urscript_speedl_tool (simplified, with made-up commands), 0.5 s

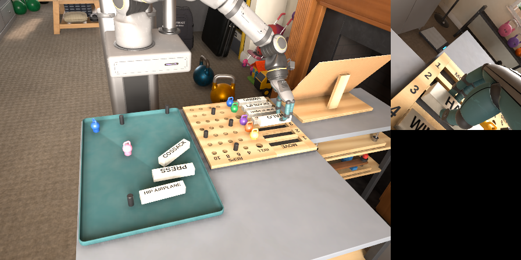R 299 487 756, 0 100 0, 29 0 -96, 20, tips 13 22 104, 18 54 105, 4 55 105. Base. Camera 548, 3 60 80, 100 -5 0

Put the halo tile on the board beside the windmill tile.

speedl(in_tool([-0.001, 0.001, 0.016, 0.01, -0.05, 0.00]), a=5)
rq_move(241)
set_thumb([0.000, 0.000, 0.000])
set_index([0.000, 0.000, 0.000])
set_middle([0.000, 0.000, 0.000])
set_base([0.000, 0.000, 0.000])
